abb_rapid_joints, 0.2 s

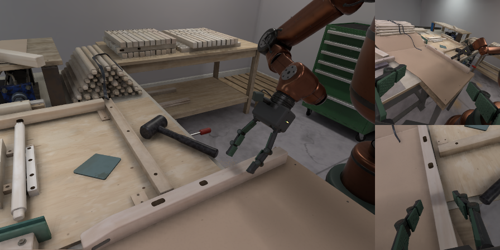R joints -39 36 -8 135 -10 -71 -110, 271 -504 846, 44 -41 -80, -69 -73 0, 76. L joints 29 39 -15 107 109 -76 125, 520 70 1071, -9 -94 -33, -99 11 -3, 138. Torso joints 487. Camera 855 -529 1285, -83 -20 -51, -26 96 4
T_ROB_R: MoveAbsJ [-39.3,36.2,-8.5,135.5,-9.6,-70.9,-110.2], vmax, fine, tool0;
T_ROB_R: g_MoveTo 76.1;
T_ROB_L: MoveAbsJ [28.7,39.3,-14.7,107.0,109.4,-75.6,124.6], vmax, fine, tool0;
T_ROB_L: g_MoveTo 138.0;
Set_torso [486.6];

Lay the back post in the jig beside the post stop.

T_ROB_R: MoveAbsJ [-36.9,35.2,-9.6,128.1,-10.6,-66.1,-109.4], vmax, fine, tool0;
